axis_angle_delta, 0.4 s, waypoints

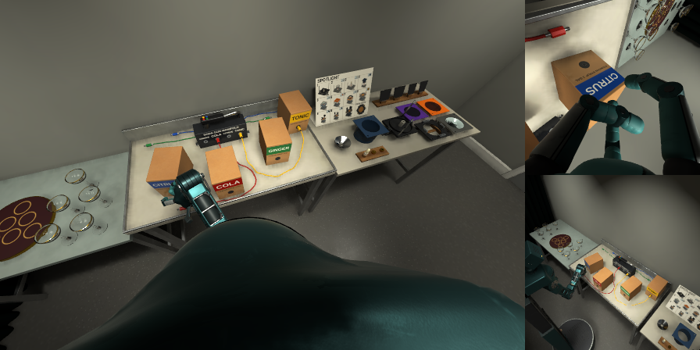R 465 282 1041, 38 73 -56, 26 50 83, 40, tips 0 30 107, 24 14 152, -24 14 153. Base. Camera 95 -14 1706, 50 -10 -86, -20 -98 0

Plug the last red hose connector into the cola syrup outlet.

position: 2.1 1.0 -12.7; rotation: -0.54 0.16 0.83 26.4; gripper: 4.0; thumb: 0.0 0.0 0.1; index: 0.0 0.0 0.0; middle: 0.1 0.0 0.0
base: 0.0 0.0 0.0
